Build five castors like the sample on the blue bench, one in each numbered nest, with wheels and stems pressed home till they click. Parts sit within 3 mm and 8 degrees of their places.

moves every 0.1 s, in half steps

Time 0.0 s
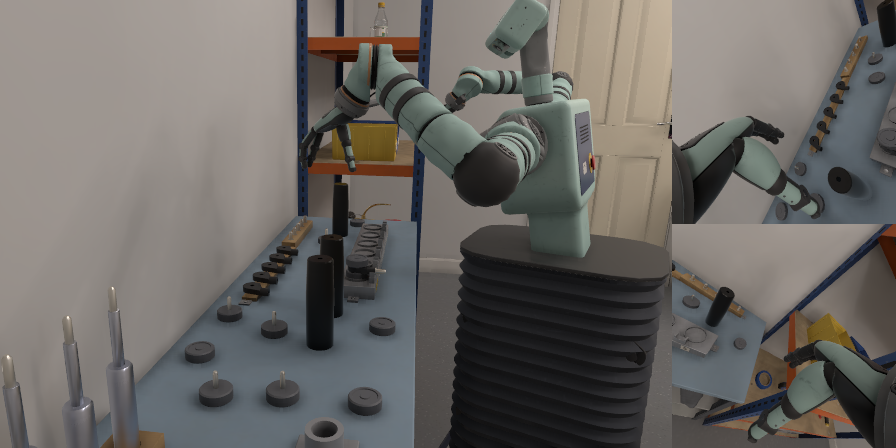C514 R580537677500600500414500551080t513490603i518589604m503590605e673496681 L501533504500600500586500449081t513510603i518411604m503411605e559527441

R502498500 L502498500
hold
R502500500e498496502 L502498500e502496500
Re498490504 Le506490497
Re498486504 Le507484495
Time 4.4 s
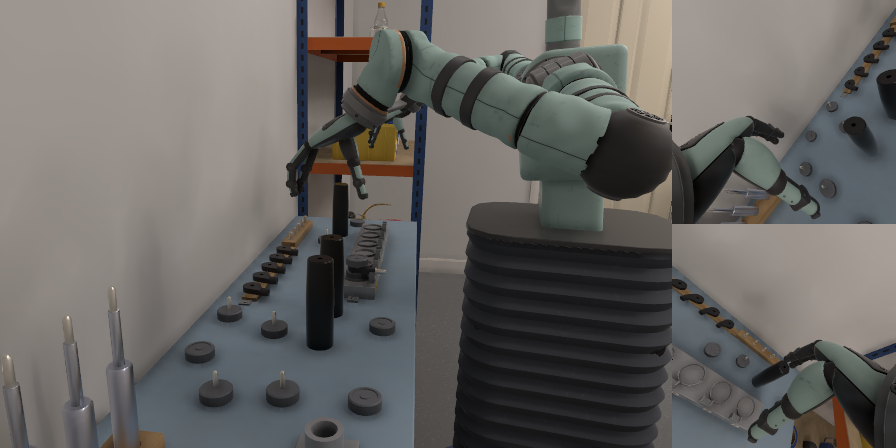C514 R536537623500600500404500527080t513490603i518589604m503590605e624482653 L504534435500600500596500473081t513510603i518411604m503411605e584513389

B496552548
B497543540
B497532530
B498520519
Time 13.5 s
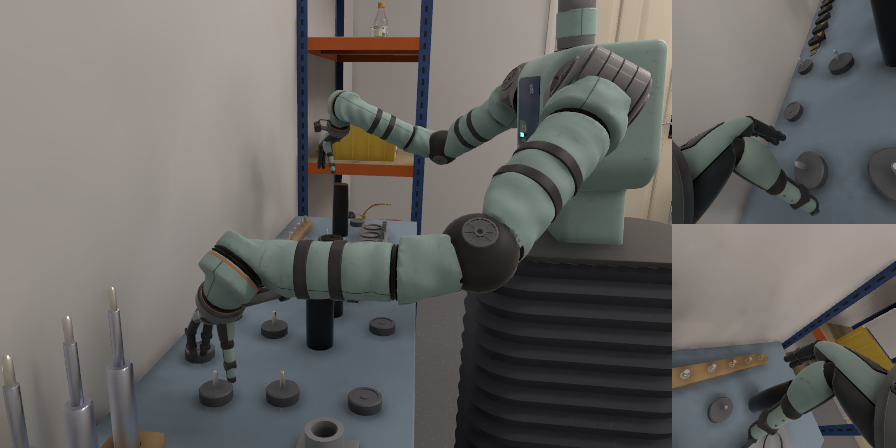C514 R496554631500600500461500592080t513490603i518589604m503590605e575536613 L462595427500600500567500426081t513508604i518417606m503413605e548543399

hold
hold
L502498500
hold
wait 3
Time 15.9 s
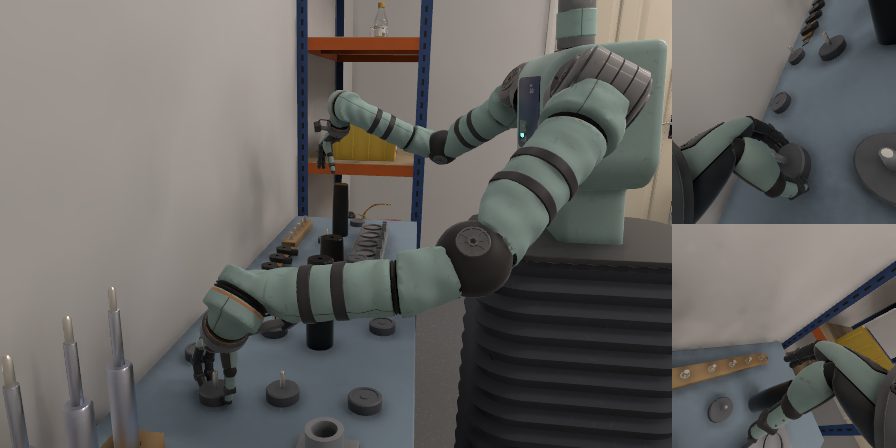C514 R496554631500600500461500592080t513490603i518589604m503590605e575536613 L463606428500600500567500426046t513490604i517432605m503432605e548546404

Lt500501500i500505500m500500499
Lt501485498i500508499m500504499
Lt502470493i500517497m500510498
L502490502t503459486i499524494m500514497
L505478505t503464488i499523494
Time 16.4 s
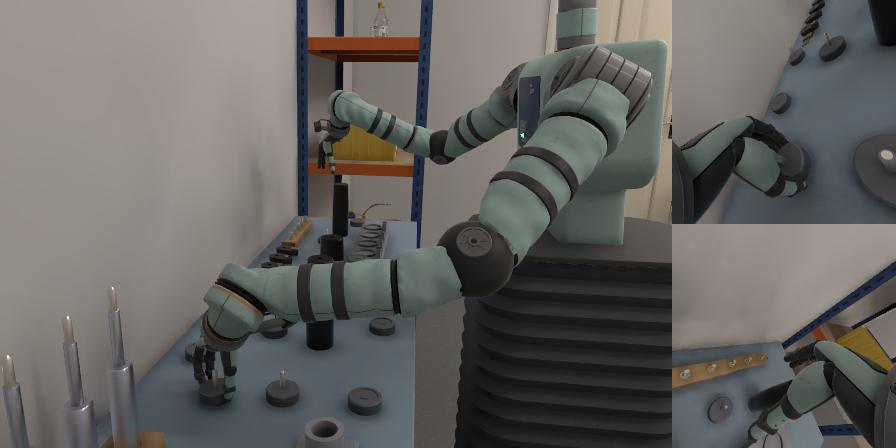C514 R496554631500600500461500592080t513490603i518589604m503590605e575536613 L463605428500600500567500426042t513487604i517433605m503432605e548546404

L511456519500502500500t503467490i499522495m501514497
L517436536t502472493i500519496m501512498
L526418553500504500500t501479496i500514498m501509499
L532406566502508500500t501484497i500510499m500507499
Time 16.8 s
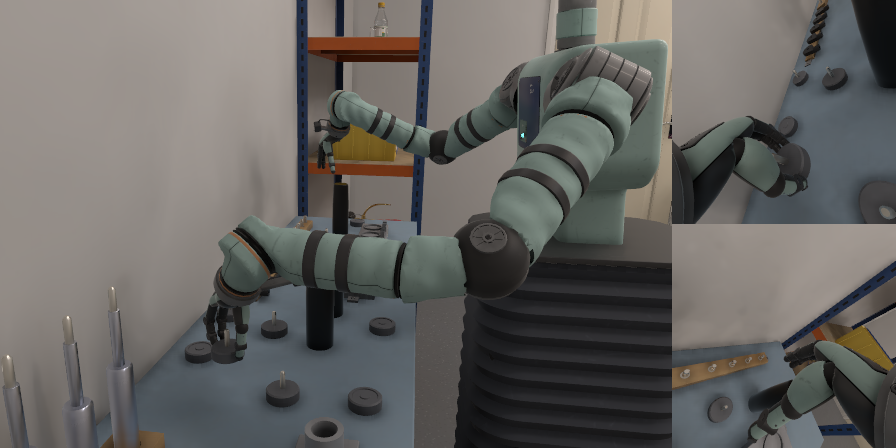C514 R496554631500600500461500592080t513490603i518589604m503590605e575536613 L467590437499600499566500425043t513488605i518433605m503432605e550544398

L535398578502508498500t500488498i499507499m500506499e492482489
L538394583502508498500t500491499i499505499m500505499
L536394580502508500500t500493499m500504499
L535398578502508500500t500489499i500507500m501506499
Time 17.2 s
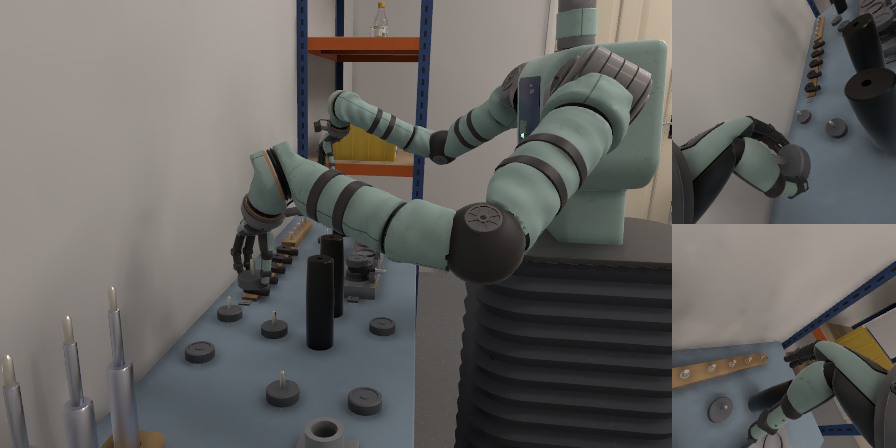C514 R496554631500600500461500592080t513490603i518589604m503590605e575536613 L474568455499600500561500421044t513489604i517433605m503432605e548539396

L538406579500508498500t501482497i500510499m501507499
L538418583500508498500t502475495i500514498m501509498
L542440593502508498500m500509498
L545464603502508498500t501477495e465498549
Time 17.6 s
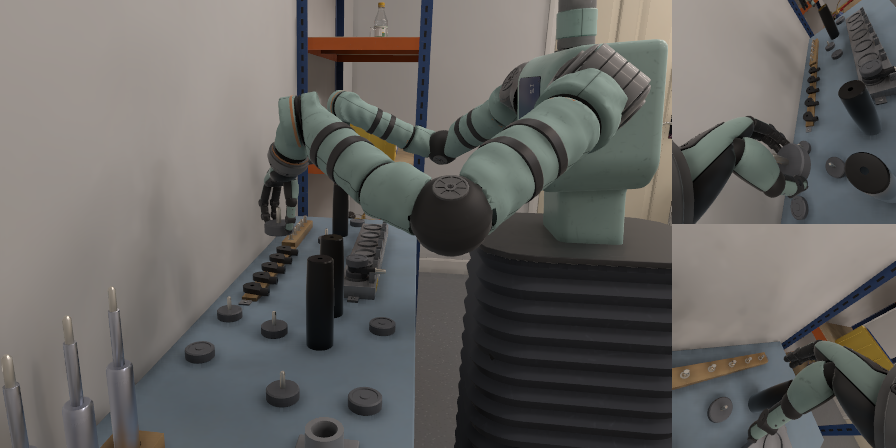C514 R496554631500600500461500592080t513490603i518589604m503590605e575536613 L483553475500600500557500418043t513488604i518433605m504433605e539532400

L548480608502508500500t501479496i499513498e466508561
L550490610502508500500t501480496i499512498m500508498e469510567
L552496612500508500500t501482497i499511499e470510573
L552496612500506500500t501483497i499510499m500507499e473508581
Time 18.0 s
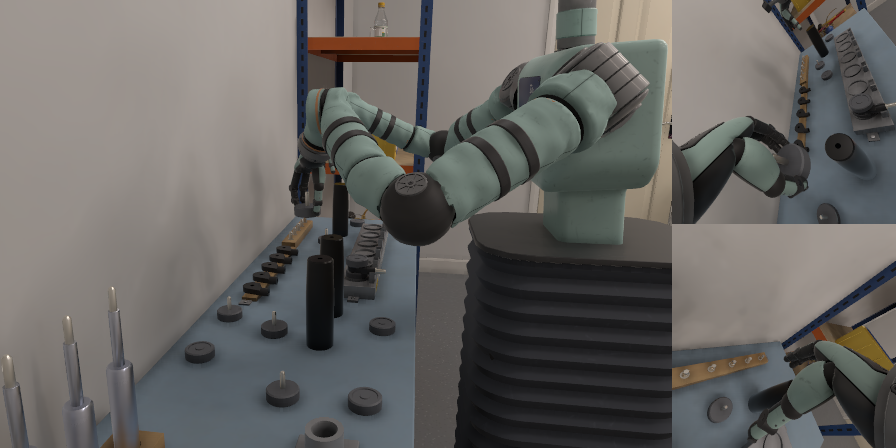C514 R496554631500600500461500592080t513490603i518589604m503590605e575536613 L493552500500600499552499415043t513488605i518433605m503433605e532534414

L550500610502506500500t501484498i499509499
L550506608502508502500m501507499
L549524602502508502500t501485498i500509499
L546544596502508500500
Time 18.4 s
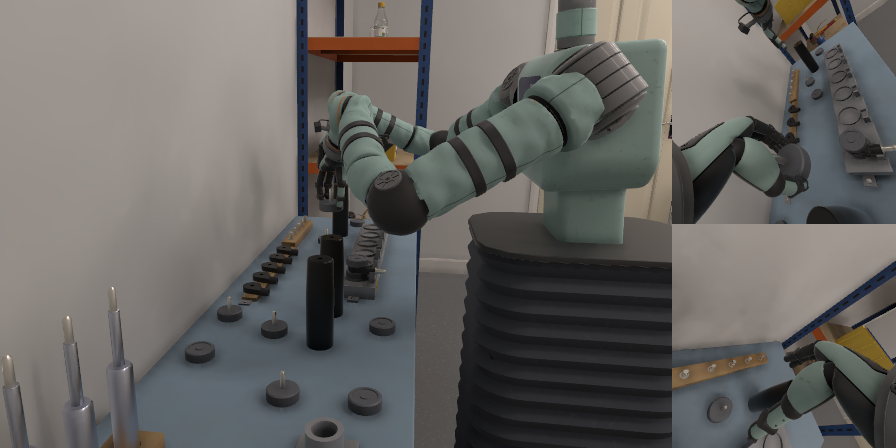C514 R496554631500600500461500592080t513490603i518589604m503590605e575536613 L504556524500600499547500412043t513489605i518433606m503433605e529536433

L544564595502508500500t501483497i500510498
L544578593502508500500
L543582589502506502500
L540580585502506502500t501482497
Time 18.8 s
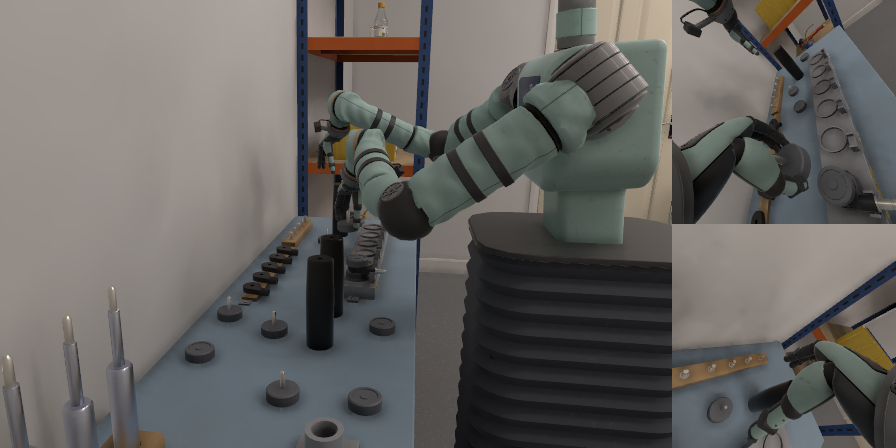C514 R496554631500600500461500592080t513490603i518589604m503590605e575536613 L513574545500600500542499409043t513489605i518433605m504433605e534543451

L538574580502506502500t501481497i499511499
L532566570502506502500m500508499
L523548551m500508498
L516530530502502500500
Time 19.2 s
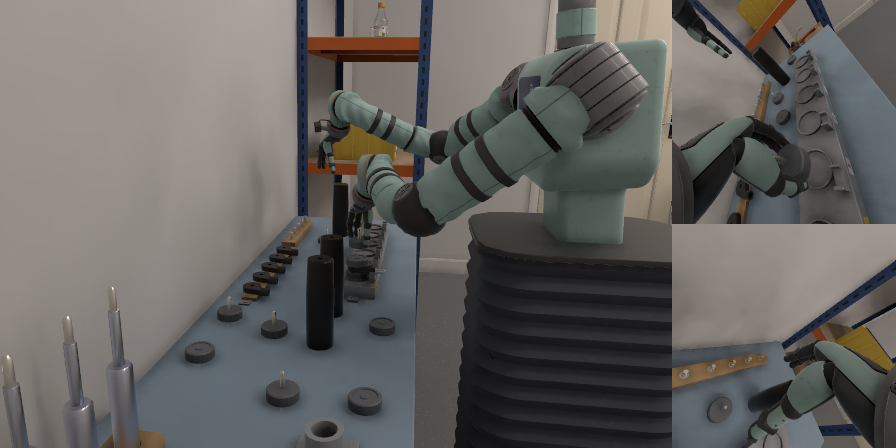C514 R496554631500600500461500592080t513490603i518589604m503590605e575536613 L519587560500600500539500408043t513488605i517433605m503433605e540545465

L508514511500502500500e502494514
hold
hold
Lt501482497i500510499m501507499
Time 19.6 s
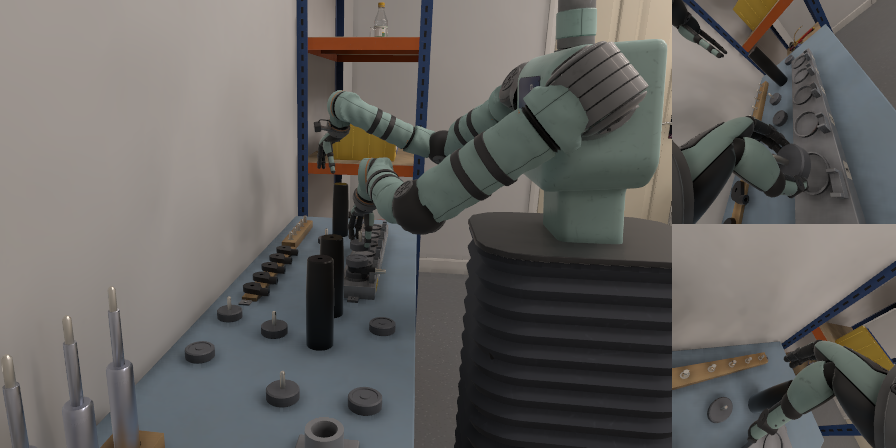C514 R496554631500600500461500592080t513490603i518589604m503590605e575536613 L519588561500600500538499408043t513488605i517433605m503433605e541545466

hold
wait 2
Lt501483497
L501498496
hold
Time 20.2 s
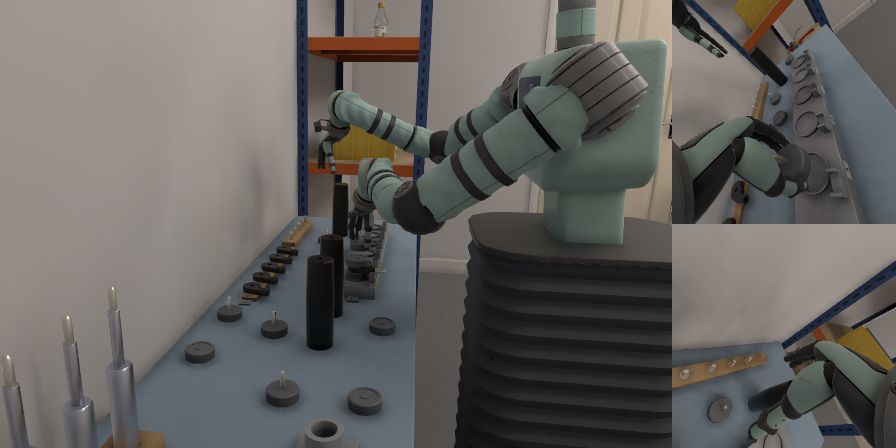C514 R496554631500600500461500592080t513490603i518589604m503590605e575536613 L519588560500600500538500408043t513488605i518433606m504432606e541545466

hold
L502496498
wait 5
L504516497e496496501
L506532499e494492501
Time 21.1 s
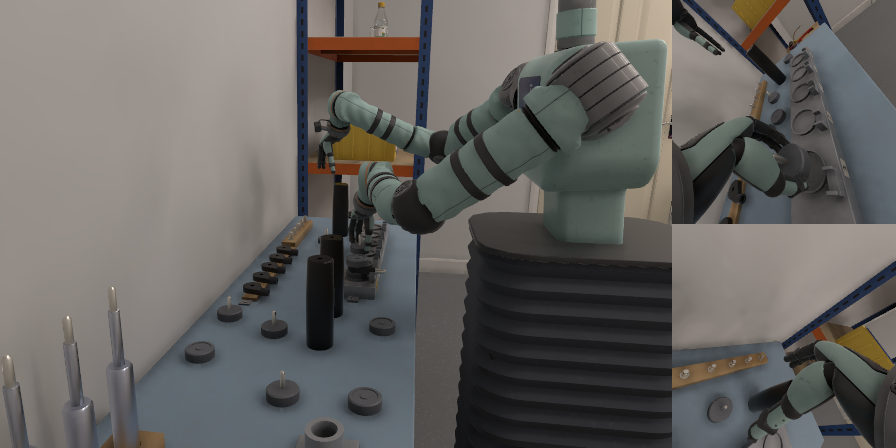C514 R496554631500600500461500592080t513490603i518589604m503590605e575536613 L520591560500600499538499408043t513488605i518433606m504432606e540545466

L504530499e494492503
L502522498e496492503
L502516498e496492503
L502510498e496492503
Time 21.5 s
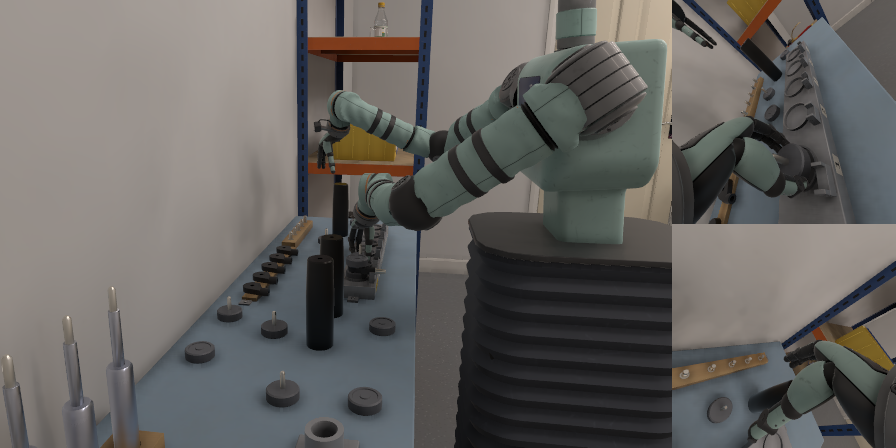C514 R496554631500600500461500592080t513490603i518589604m503590605e575536613 L520597561500600500538500408043t513488605i518433606m504432606e539543466

L502508498e498496502
L499504496
L502500498
L502498498
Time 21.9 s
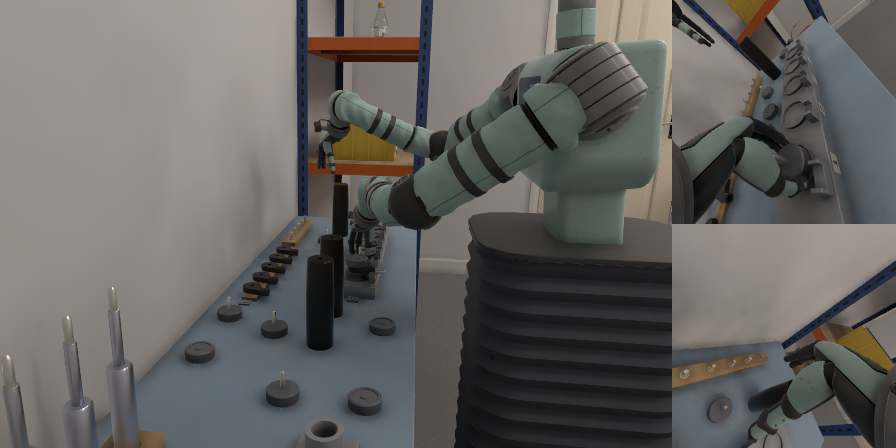C514 R496554631500600500461500592080t513490603i518589604m503590605e575536613 L520598560500600500538500408043t513488605i518433606m504432606e539543467

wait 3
Rt500503501i500498501m500499500 L502498498t500491499i499505499m500504499
R502498498t500515504i500491503m500495501 Lt499500500i500501500m500501500
R501504496t500504501i500498501m500498500 Lt500501500i500499500m500499500
R503516495t500498500m500498500 L502494498t500501500i500498500m500498500
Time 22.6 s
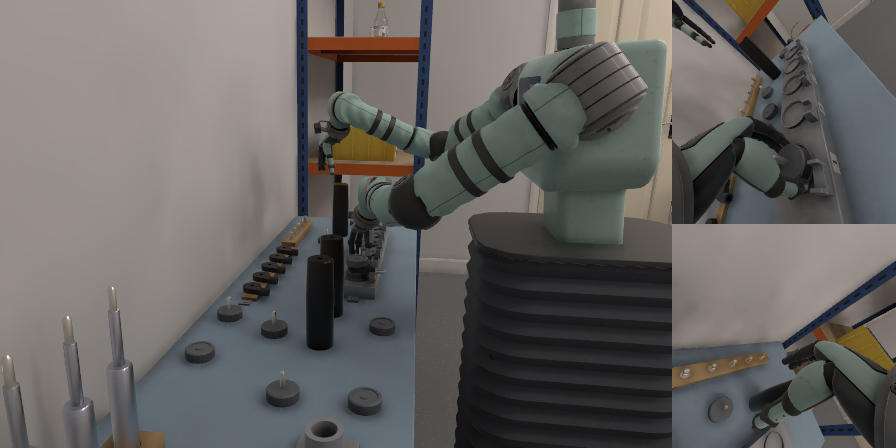C514 R496555631500600500461500592076t513497605i518585606m503587606e575536613 L520598560500600500538499408046t513491605i518432606m504431606e539543467

R503544495 L502486498t500501500i500497500m500497500
R501572496 L501478496t500502500i500497500m500497500
R502598498 L497468492502498500500t500508500i500492500m500492500
R504614497e515524490 L490458483502494500500t500512500i500488500m500488500
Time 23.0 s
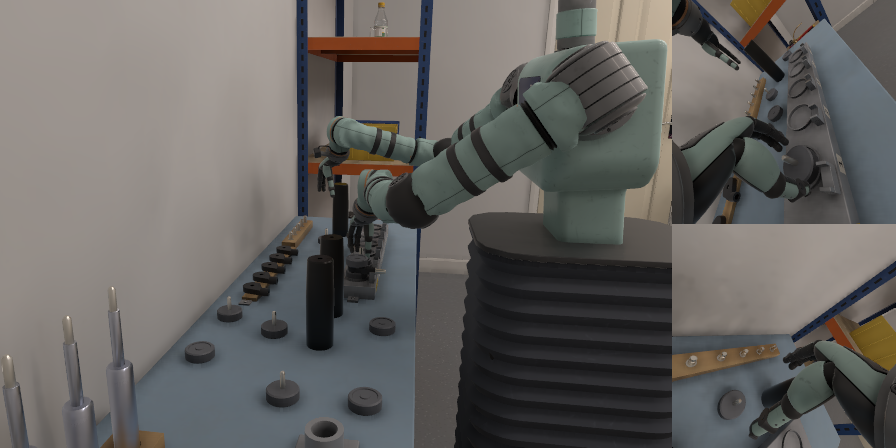C514 R496574631500600500462500592080t513492604i518587605m503586605e579541612 L519593559500600500540500408057t513495605i518426606m504425606e538542465

R503612495e510522488 L477454463500484500500t500515499i500486499m500486499
R503600495e504520485 L460456443500474500500
R501572496 L442466430500468500500
R502544498 L428478423500464500500
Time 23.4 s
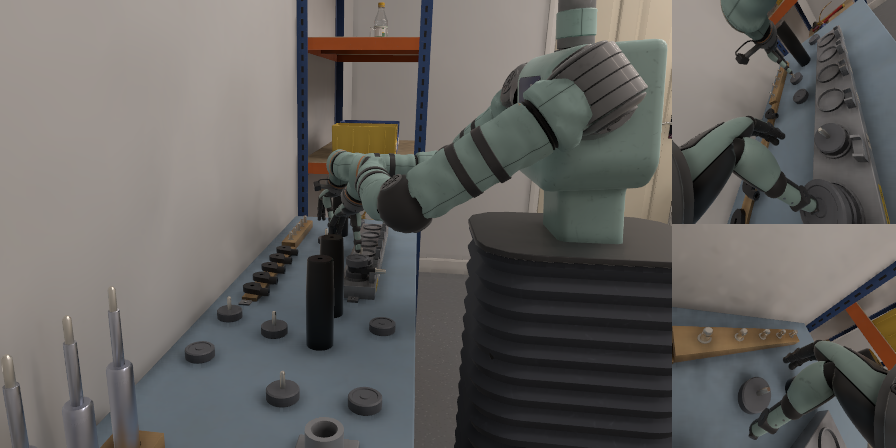C514 R496594631500600500462500592080t513492604i518587605m503586605e580545609 L508585547500600501558500418081t513508604i518414605m504414605e534541455

R504520497 L418488421498460500500
R504502497500502500500 L408494420498458500500
L404496419500458500500
L404498419500458500500
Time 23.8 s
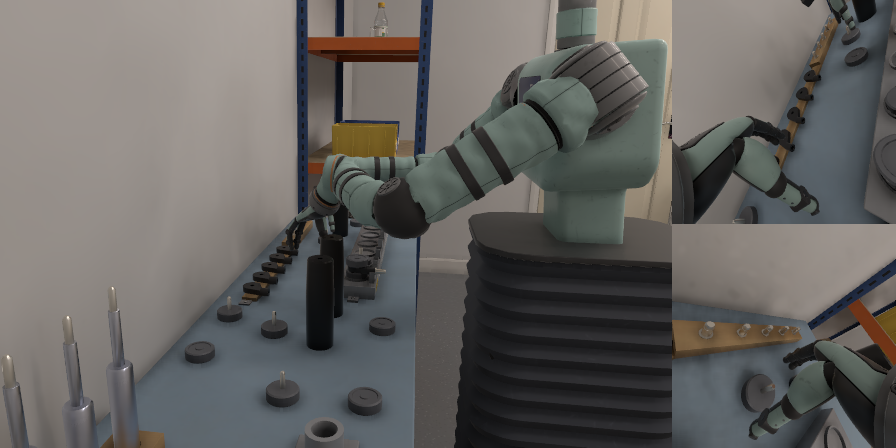C514 R496596631500600500462500593080t513492604i518587605m503586605e580546608 L487584529501600501580500441081t513508604i518414605m504413605e532541445

L412498418498458502500
L421498416498460502500e490488473
L434498406500460502500
L442496393500458502500
